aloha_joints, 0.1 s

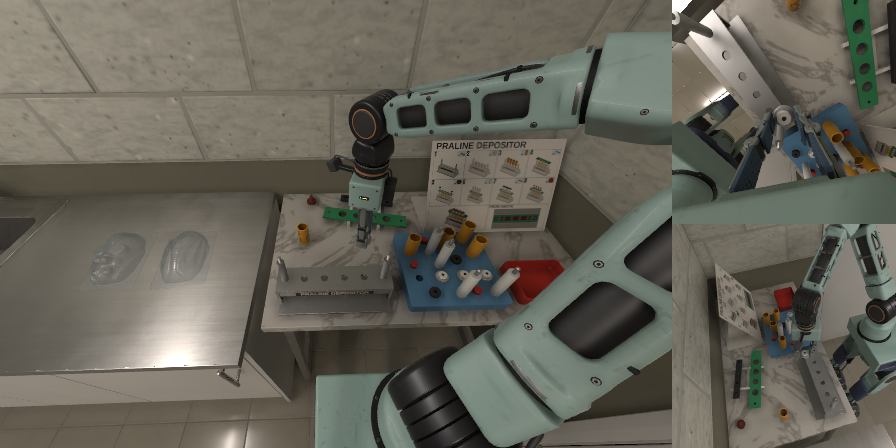R joints 68 35 97 122 -38 69 -24, 380 52 197, 0 -1 -100, 95 -32 0, 34. Torso joints 411. Base. Camera 0 132 647, 68 -2 -74, -3 -100 0
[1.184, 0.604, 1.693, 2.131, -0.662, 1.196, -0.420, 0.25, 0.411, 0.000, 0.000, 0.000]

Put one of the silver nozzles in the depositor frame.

[1.019, 0.598, 1.656, 2.139, -0.668, 1.157, -0.383, 0.19, 0.411, 0.000, 0.000, 0.000]
